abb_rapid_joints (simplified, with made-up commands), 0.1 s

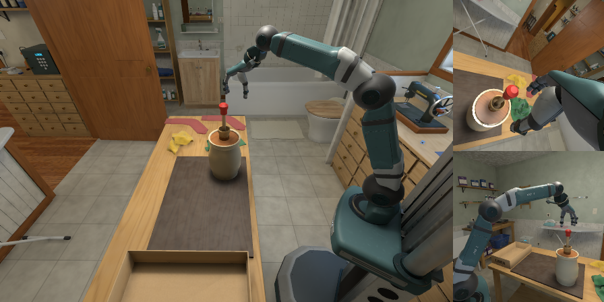R joints 4 19 61 64 0, 658 -27 456, -2 0 -100, 100 -7 -2, 77, tips 15 1 124, 21 92 125, 4 94 125. Torso joints 575. Camera 248 675 799, 43 -65 -62, -84 -54 -1
MoveAbsJ [4.1,18.8,61.2,63.9,0.2], v10, fine, tool0;
g_MoveTo 77.1;
Set_thumb [15.0,1.1,124.1];
Set_index [21.3,92.3,125.2];
Set_middle [4.1,94.2,125.3];
Set_torso [574.7];

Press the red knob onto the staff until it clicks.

MoveAbsJ [7.8,15.9,63.9,64.1,0.0], v300, fine, tool0;
g_MoveTo 76.5;
Set_thumb [15.1,1.1,124.1];
Set_index [21.3,92.7,125.3];
Set_middle [4.1,92.2,125.3];
